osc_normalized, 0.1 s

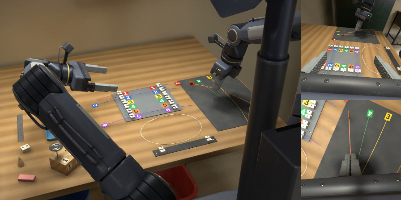R 532 -227 55, 27 15 -95, 49 -87 0, 1. L 571 141 140, 0 -95 -31, -100 0 1, 110. Base. Camera -548 407 807, 79 -29 -55, -35 -94 -1

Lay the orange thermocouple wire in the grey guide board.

[-0.002, 0.120, 0.019, 0.004, -0.010, 0.113, 0.91, 0.000, 0.000, 0.000, 0.000, 0.000, 0.000, -1.00, 0.000, 0.000, 0.000]
